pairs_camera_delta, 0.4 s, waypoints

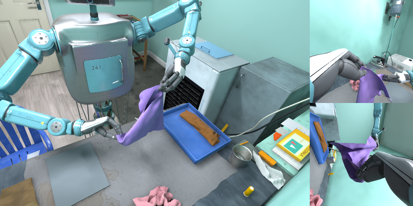R -144 136 698, 77 64 5, 64 -77 3, 0, tips 13 45 124, 20 50 125, 4 53 126. L 27 -62 685, -69 71 14, -32 -48 82, 0, tips 17 -44 122, 23 -57 126, 4 -52 124. Base. Camera 814, 9 -77 -64

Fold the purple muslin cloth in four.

R: position x=-10 y=-33 z=-36 rotation rx=+16.5 ry=+3.4 rz=+2.1 thumb thumb_x=+5 thumb_y=+21 thumb_z=-9 index index_x=-1 index_y=-14 index_z=-6 middle middle_x=+1 middle_y=-8 middle_z=-4 | L: position x=+14 y=+11 z=+25 rotation rx=+1.7 ry=-1.9 rz=+0.4 thumb thumb_x=+1 thumb_y=-16 thumb_z=-7 index index_x=-3 index_y=+17 index_z=-7 middle middle_x=+0 middle_y=+5 middle_z=-2
